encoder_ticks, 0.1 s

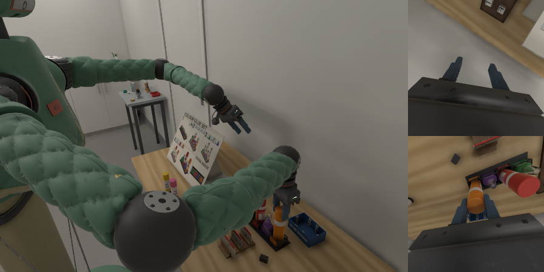R joints 76 47 -93 89 -100 76 -147, 841 -307 140, 0 0 -100, -18 98 0, 35. L joints 80 38 -91 109 -132 69 -74, 834 52 288, 57 -14 -81, -32 87 -37, 60. Torso joints 812. Base. Camera 500 -892 756, 15 89 -44, 98 -20 -7
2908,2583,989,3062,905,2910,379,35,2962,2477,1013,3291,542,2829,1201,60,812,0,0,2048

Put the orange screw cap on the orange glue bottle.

2894,2582,1008,3060,896,2919,672,26,2962,2476,1013,3290,543,2829,1200,60,812,0,0,2048
